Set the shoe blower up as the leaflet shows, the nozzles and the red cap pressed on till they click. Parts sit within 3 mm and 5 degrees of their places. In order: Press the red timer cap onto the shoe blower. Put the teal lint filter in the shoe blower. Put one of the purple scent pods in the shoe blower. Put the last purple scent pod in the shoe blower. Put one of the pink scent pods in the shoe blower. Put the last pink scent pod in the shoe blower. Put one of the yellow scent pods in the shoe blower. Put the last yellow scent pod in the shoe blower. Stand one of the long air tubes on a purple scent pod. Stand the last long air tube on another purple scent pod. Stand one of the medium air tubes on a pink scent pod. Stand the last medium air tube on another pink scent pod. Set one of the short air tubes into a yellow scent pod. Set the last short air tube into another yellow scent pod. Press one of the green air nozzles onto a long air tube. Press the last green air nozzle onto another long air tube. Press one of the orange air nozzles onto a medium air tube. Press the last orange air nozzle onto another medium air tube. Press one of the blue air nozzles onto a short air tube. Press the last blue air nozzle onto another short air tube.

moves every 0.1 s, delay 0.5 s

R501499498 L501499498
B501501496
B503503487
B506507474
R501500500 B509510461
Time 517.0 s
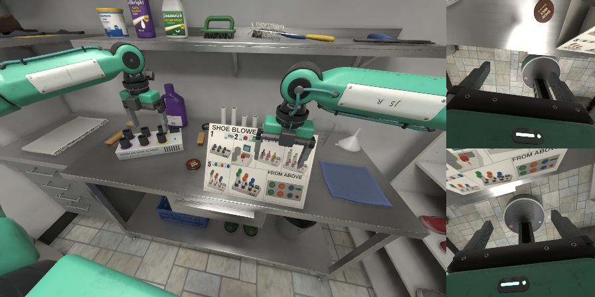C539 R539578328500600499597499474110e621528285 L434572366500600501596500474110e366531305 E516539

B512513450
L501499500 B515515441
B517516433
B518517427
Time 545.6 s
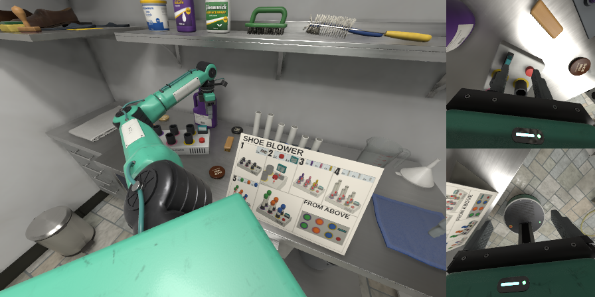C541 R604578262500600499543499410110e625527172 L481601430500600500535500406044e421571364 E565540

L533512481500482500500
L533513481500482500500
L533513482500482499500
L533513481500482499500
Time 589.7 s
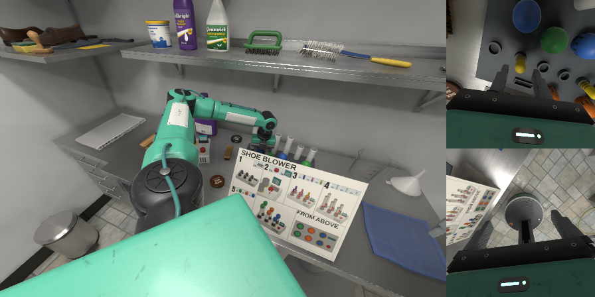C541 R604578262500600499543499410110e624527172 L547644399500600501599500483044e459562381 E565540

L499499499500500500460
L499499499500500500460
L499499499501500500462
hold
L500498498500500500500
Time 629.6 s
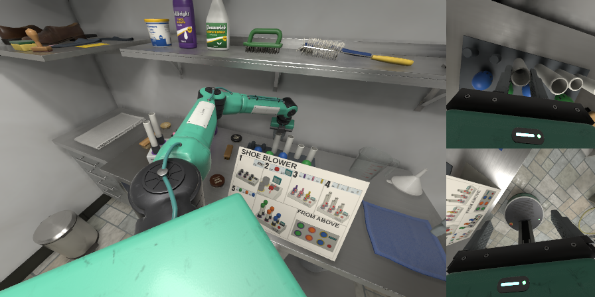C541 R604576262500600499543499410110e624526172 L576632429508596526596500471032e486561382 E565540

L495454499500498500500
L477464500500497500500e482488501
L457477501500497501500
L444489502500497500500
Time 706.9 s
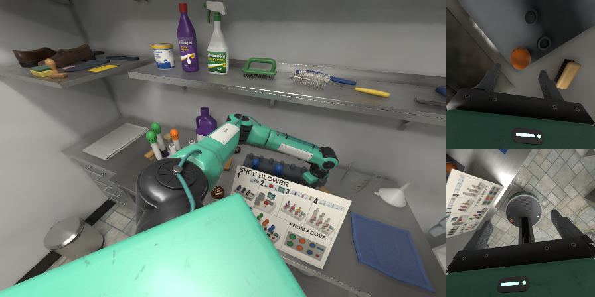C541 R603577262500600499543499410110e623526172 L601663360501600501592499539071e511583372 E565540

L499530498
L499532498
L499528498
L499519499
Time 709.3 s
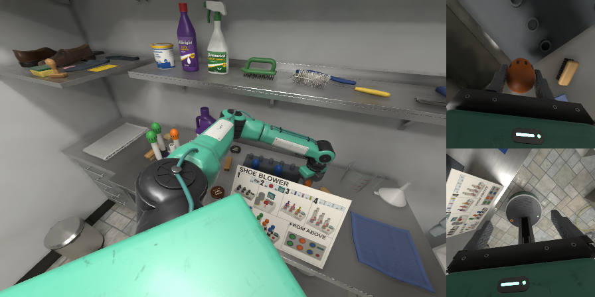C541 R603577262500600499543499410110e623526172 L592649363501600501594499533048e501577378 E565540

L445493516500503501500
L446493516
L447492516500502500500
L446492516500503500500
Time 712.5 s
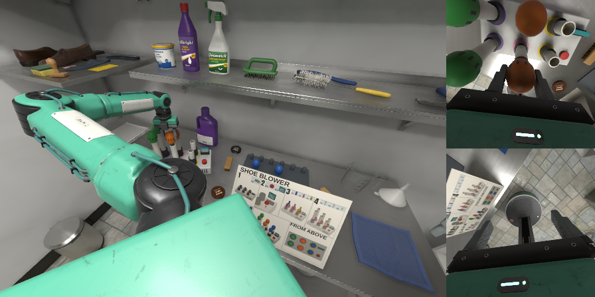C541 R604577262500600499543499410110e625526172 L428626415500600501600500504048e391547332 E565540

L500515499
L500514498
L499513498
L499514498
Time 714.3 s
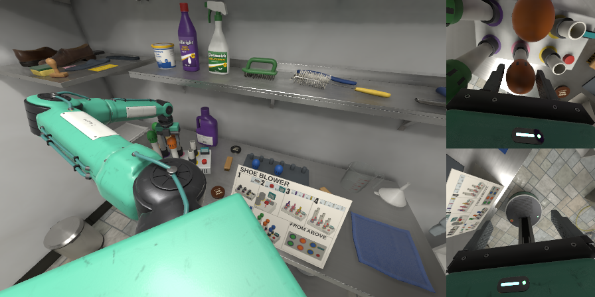C541 R604577263500600499543499410110e625526172 L428636415500600501600500503062e392549335 E565540

L502459499500500499510
L517471499
L534486500502501500500
L546502501502502500500e512504520
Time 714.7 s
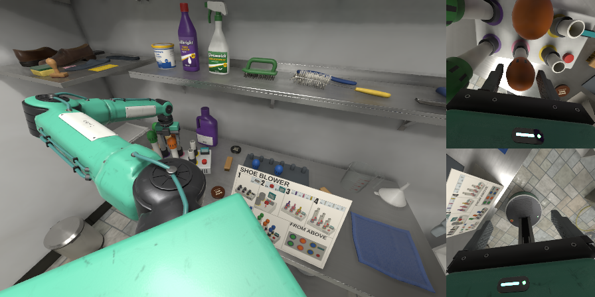C541 R604577262500600499543499410110e625526172 L428631415500600501600500503062e391547333 E565540

L551512502502502500500e515509525
L552518502502502500500
L551519501503502500500
L550520500503502499500
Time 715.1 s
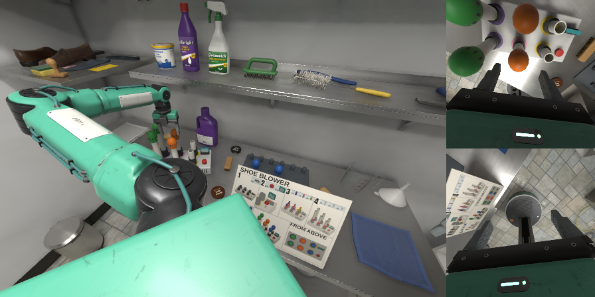C541 R604577262500600499543499410110e625526172 L431618415500600501600500503072e392544332 E565540

L550520500503502499500
L550521500e525512528
L550521500502501500500
L550520502503502500500
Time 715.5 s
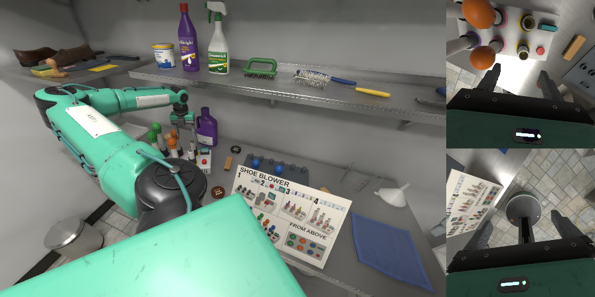C541 R604577263500600499543499410110e625526172 L452622417500600504600500501072e397546342 E565540

L549520501503502500500
L550520501503502499500
L550520500503502499500
L549520501503502500500
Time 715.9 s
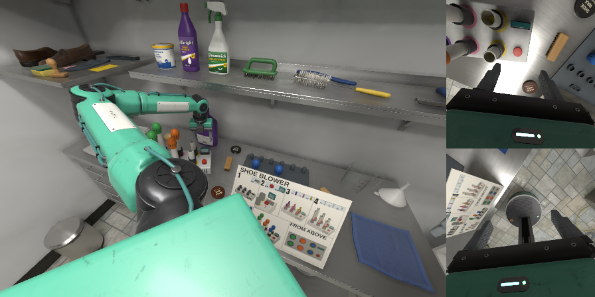C541 R604577262500600499543499410110e625526172 L474631418501600508600500498072e407550354 E565540

L549520501502502500500
L550520501502502499500
L550520501503502499500
L550519501503502500500
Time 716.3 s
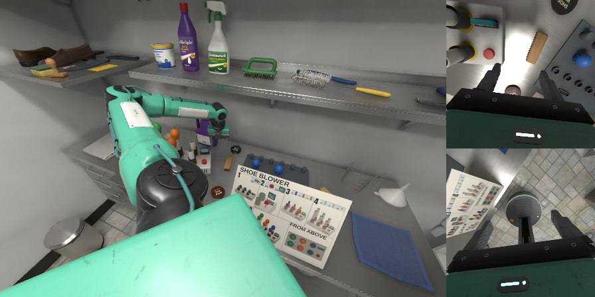C541 R604577262500600499543499410110e624526172 L495640419501599511600500495072e421554365 E565540

L550519501503502500500e549518513
L549519500503502499500e548516510
L545518501503501499500e546514507
L536514501503501500500
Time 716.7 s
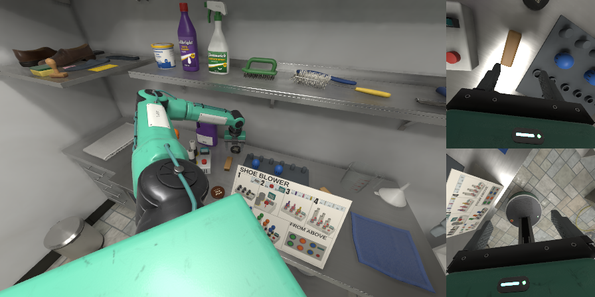C541 R604577262500600499543499410110e624526172 L517649420501599514600500492072e438561375 E565540

L526510500503502500500
L513504499
L503500498
hold
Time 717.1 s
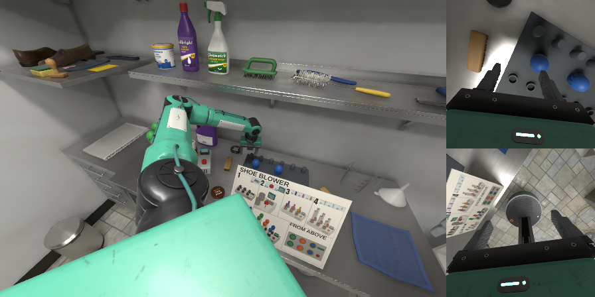C541 R604577262500600499543499410110e624526171 L539659421502598518599500490072e457568380 E565540

hold
L498509498
L497521497
L498530498
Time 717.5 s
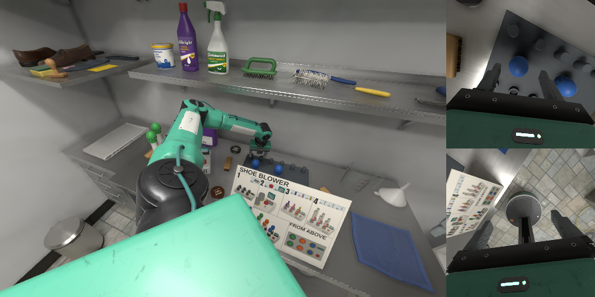C541 R604577262500600499543499410110e624526171 L550664422502598521599500488072e468572381 E565540

L499532499
L499527498
L499519498
L499509498
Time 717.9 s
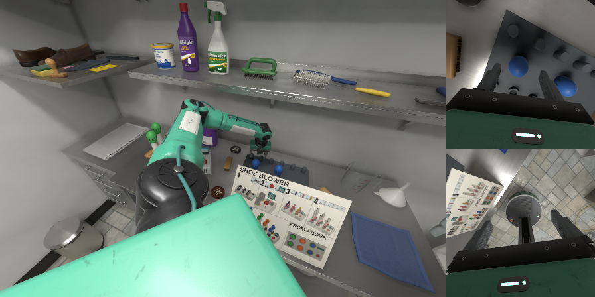C541 R604577262500600499543499410110e624526172 L550665422503598521599500488072e469573381 E565540

hold
hold
L499498499
L499499499500500500460
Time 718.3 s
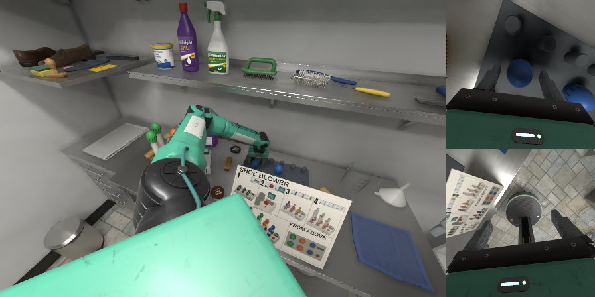C541 R604577262500600499543499410110e624526171 L550678422503598521599500488072e473578380 E565540

L499499499500500500460
L499498499500500500460
L500498499500500500490
L500496498500500500490
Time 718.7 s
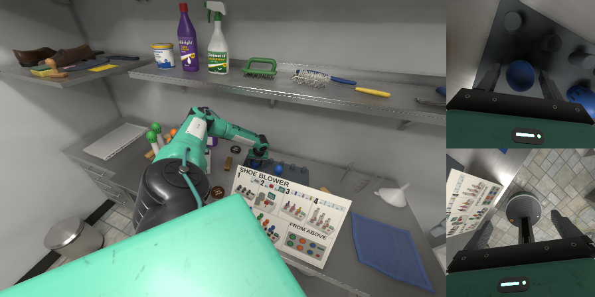C541 R604577262500600499543499410110e624526172 L550681421503598521599500488072e474579380 E565540

L500482498501500500490
L498466499e492485503
L489456500500499500500
L477453502499498500500
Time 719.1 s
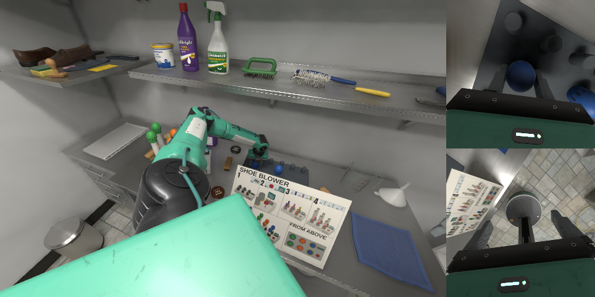C541 R604577262500600499543499410110e624526172 L550681422503598521599500488048e474579380 E565540

L465458505499498500500
L457467506500498500500
L452476507500498500500
L449481507500498500500
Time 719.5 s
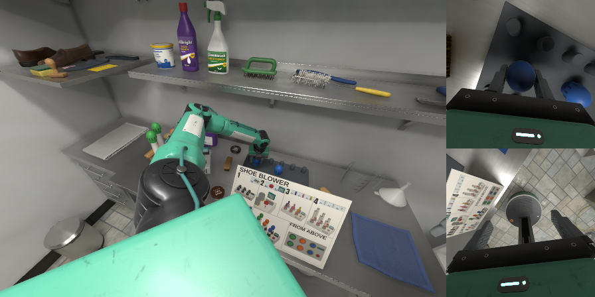C541 R604577262500600499543499410110e624526171 L549672422503598522599500488048e471576381 E565540

L447485507500498500500
L447486507500497500500
L447486508
L447486507500498500500
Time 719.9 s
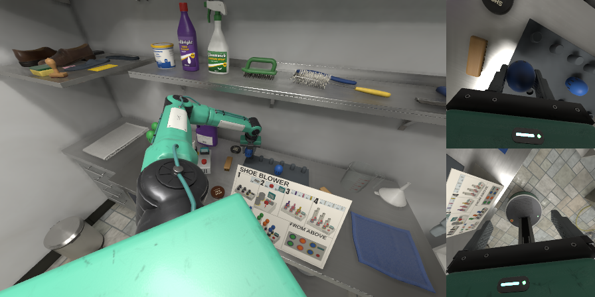C541 R604576262500600499543499410110e624526172 L531655425502598522600500491048e451566379 E565540

L447487507500498501500
L447487507500498501500e470491483
L447487508500498500500e472492482
L447487508500497500500
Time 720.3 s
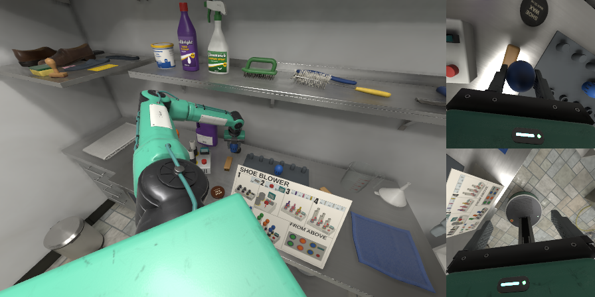C541 R604577262500600499543499410110e624526171 L511650428502598521600500494048e437561374 E565540

L446487508500497500500
L448486507500498500500
L449487507500498500500
L452488506500498500500
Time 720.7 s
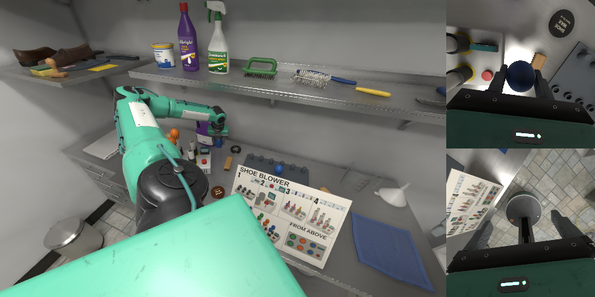C541 R604577262500600499543499410110e624526172 L489645431501598521600500497048e423555367 E565540

L460490505500498501500e487497487
L471492504500498501500e491501491
L485495502
hold
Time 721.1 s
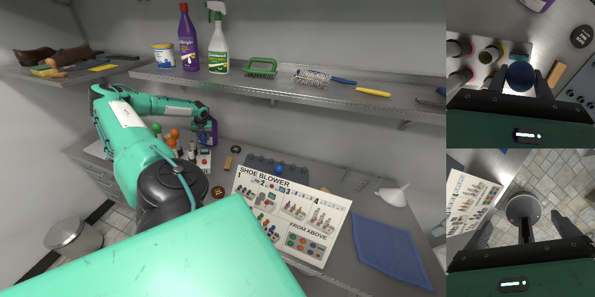C541 R604577262500600499543499410110e625526172 L466640435500598521600500500048e412551358 E565540

L500499498
hold
hold
hold
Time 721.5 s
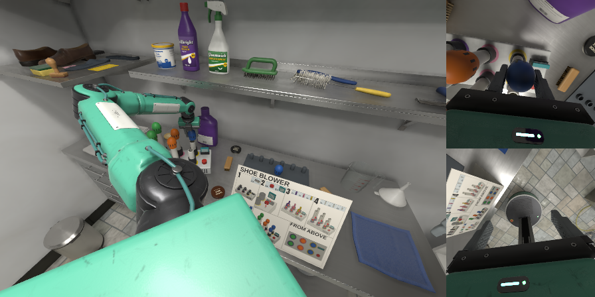C541 R604577262500600499543499410110e625526172 L451636437499598521600500503048e406549352 E565540

L499506499501499499500
L499514500
L499516500501500500500
L499514499
L499513498
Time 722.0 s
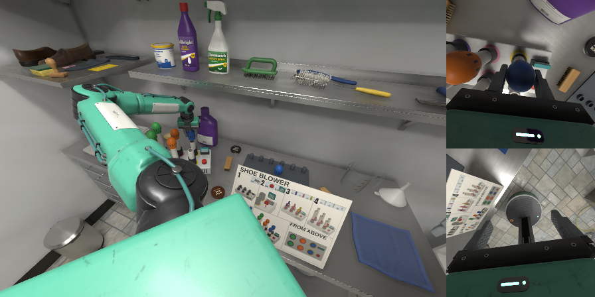C541 R604577262500600499543499410110e624526172 L451636437499598521600501503048e406549352 E565540

L499513498
L499514498
L499514498
L499513499
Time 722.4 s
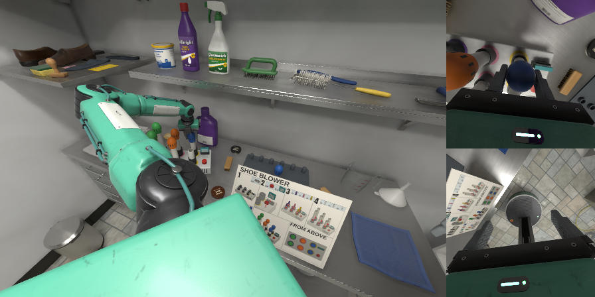C541 R604577262500600499543499410110e625526172 L451641438499598522600500504048e407549353 E565540

hold
hold
L499505499
L499500499499500500514
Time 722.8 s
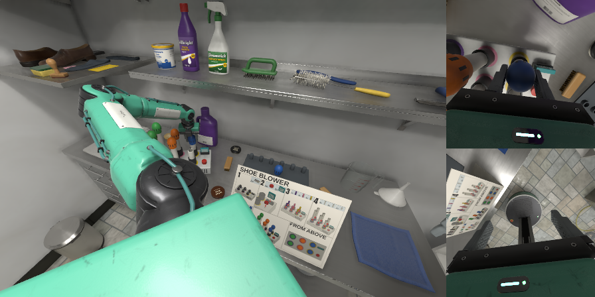C540 R604577262500600499543499410110e624526172 L451646438499597523600500504048e408550355 E565540

L499499499
hold
hold
L500494496
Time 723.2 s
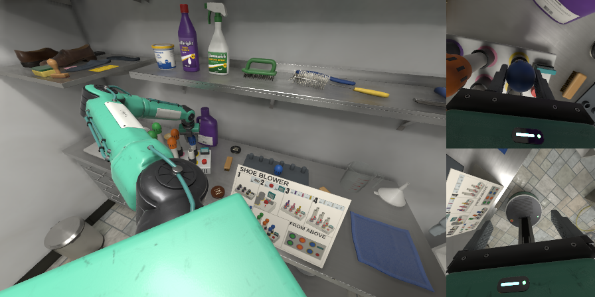C540 R604577263500600499543500410110e624526173 L451647439499597523600500504048e409550357 E565540

L500482497
L500468499
L499462499e492497492
L501463498500500500510e493499493
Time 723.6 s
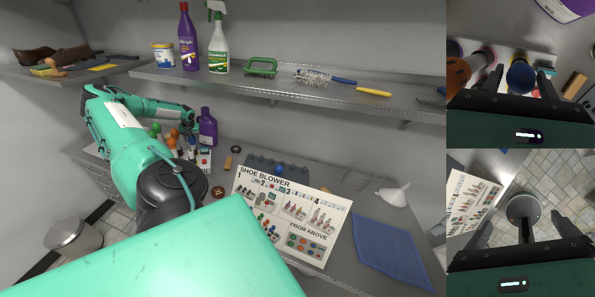C541 R604576262500600499543499410110e625526171 L451647438499598522600500504062e409550354 E565540

L514473495499501499500
L528485492498502500500
L542498490498502500500
L548507488498501500500
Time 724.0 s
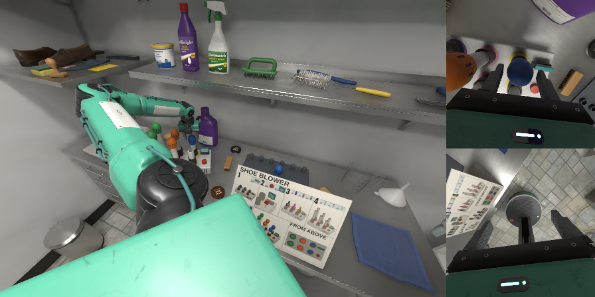C541 R604577262500600499543499410110e624526172 L451640438499598522600500504062e407548353 E565540

L550512487498501500500
L550514486497502500500
L550515486498502500500
L550515486498502500500
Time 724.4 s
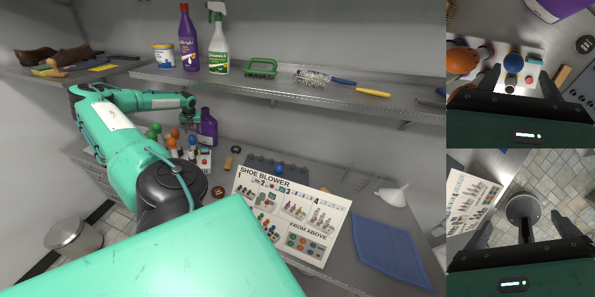C541 R604577262500600499543499410110e625526172 L457629436500598521600500502072e406548352 E565540

L550515486498502500500
L550515487498502500500
L550515487498501500500
L549515487498501500500
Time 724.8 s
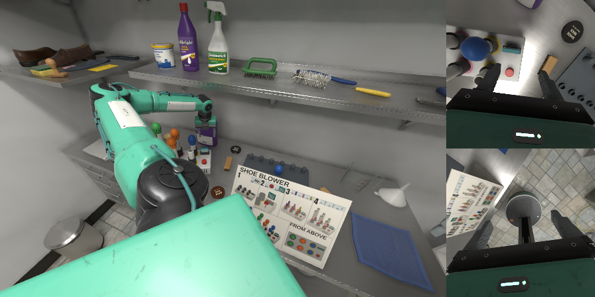C541 R604577262500600499543499410110e624526172 L478633432500599517600500500072e414551360 E565540

L549515486498502500500
L549515487498502500500
L550515487498502500500
L550515487498502500500
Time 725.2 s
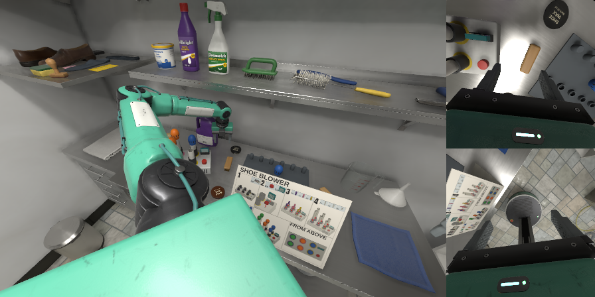C541 R604577262500600499543499410110e624526172 L500640427500599514600500497072e427556369 E565540

L549514486498502500500e545514510
L549514486498501499500
L551512487498501499500
L549513487498502500500
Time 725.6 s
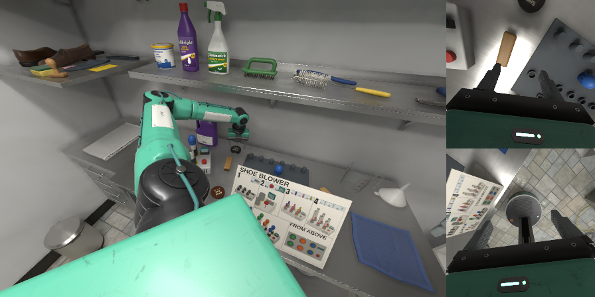C541 R604577262500600499543499410110e624526171 L521647422500599511600501495072e442563376 E565540

L550512487499502500500
L550512487499502500500
L549510487498502500500
L546509487e549511492
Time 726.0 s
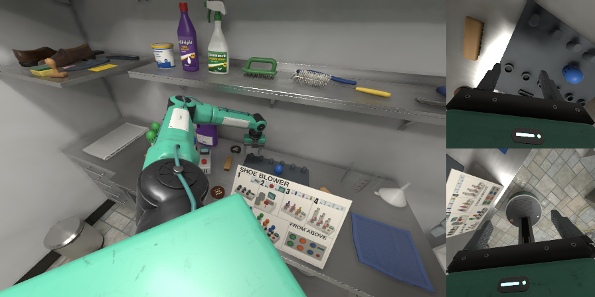C541 R604577262500600499543499410110e624526171 L543654417500600507600500493072e461569380 E565540

L537506489499501499500
L526503492498502499500
L513501495
hold
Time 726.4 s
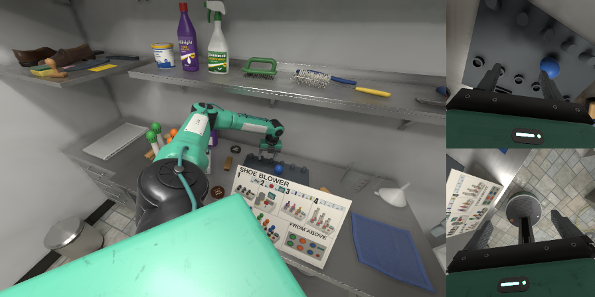C541 R604577262500600499543499410110e624526172 L565660412500600504600500490072e481576381 E565540

hold
hold
L499509499
L500521500
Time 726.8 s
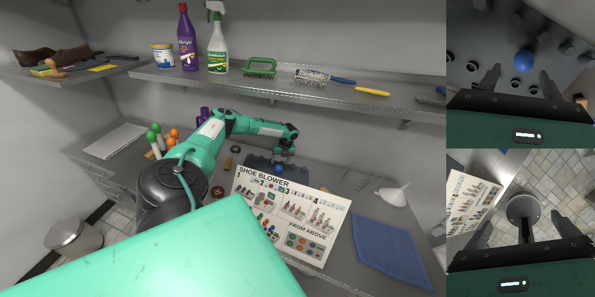C541 R603577262500600499543499410110e623526172 L581664408500600501599500488072e497580378 E565540

L500530499
L500532499
L498527499
L498519498
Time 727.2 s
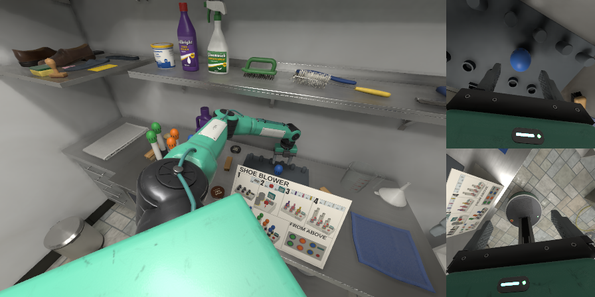C541 R603576262500600499543499410110e624526172 L582664408501600501599500488072e498580377 E565540

L499508498
hold
L500498499
hold
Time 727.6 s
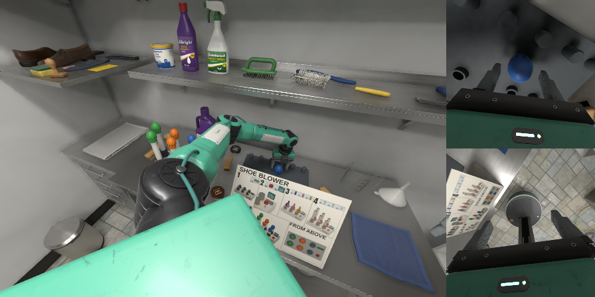C541 R603577262500600499543499410110e624526172 L582676408500600500599500488072e501586375 E565540

L499498499500500500460
L499498499500500500460
L499498499501500500460
L499498498501500500490
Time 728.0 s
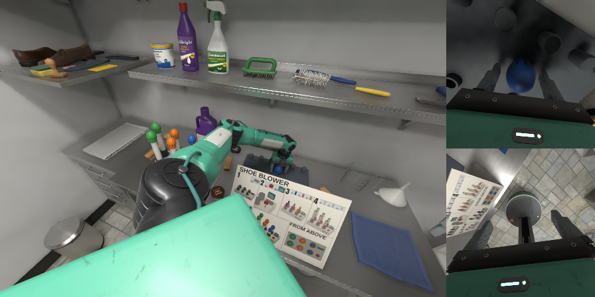C541 R603577262500600499543499410110e624526172 L582681408501600501599500488072e503589374 E565540

L499496498500500500490
L500482499500499500490e501491502
L497466499500498500500e494482507
L483457499e477478512
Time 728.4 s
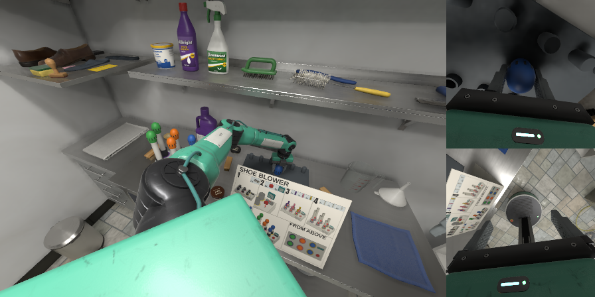C541 R603577262500600499543499410110e624526172 L582681408500600501599500488048e503589374 E565540

L467458500500498500500e463478514
L456465502e455480512
L449474502499499501500e454483508
L445481502499498501500e453484505
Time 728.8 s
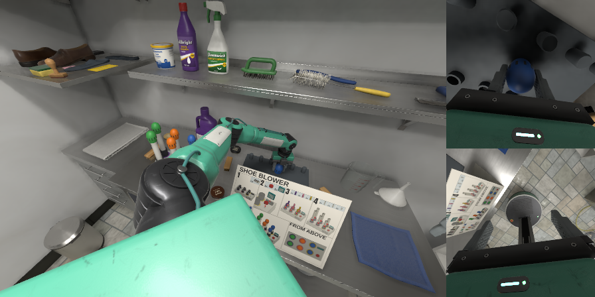C541 R603577262500600499543499410110e623526172 L582677408500600501599500489048e502588374 E565540

L445486502
L445488502500498500500
L444488502
L443487502500498500500
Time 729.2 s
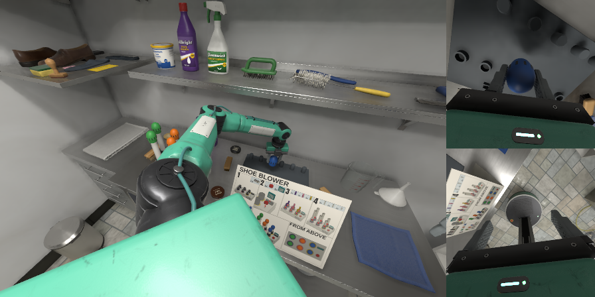C541 R603576262500600499543499410110e624526172 L568661409501600502600500491048e486577380 E565540

L444487502
L444488502499498500500
L445488502
L445488503500498501500
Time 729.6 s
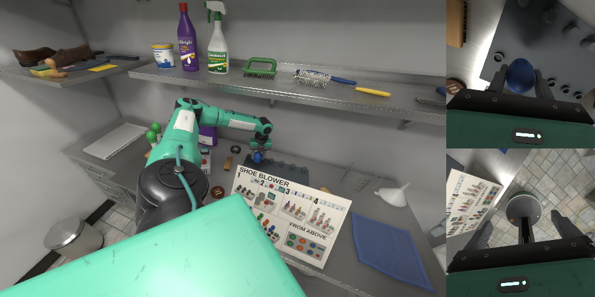C541 R604577262500600499543499410110e624526171 L544655410500600501600500494048e464570381 E565540

L445488503
L445487502500498500500
L444487502e465484479
L444488502500498500500e467488478
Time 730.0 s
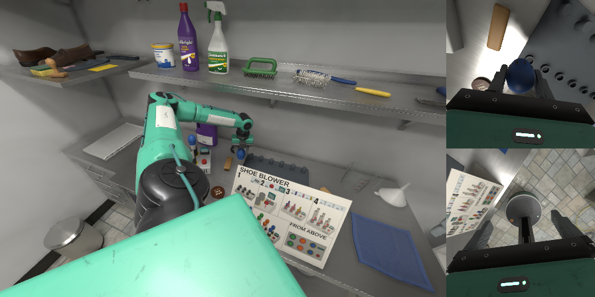C541 R604577262500600499543499410110e624526172 L521651412501600501600499496048e443563376 E565540

L445488502
L445488502500498500500
L444488503
L447487503500498500500
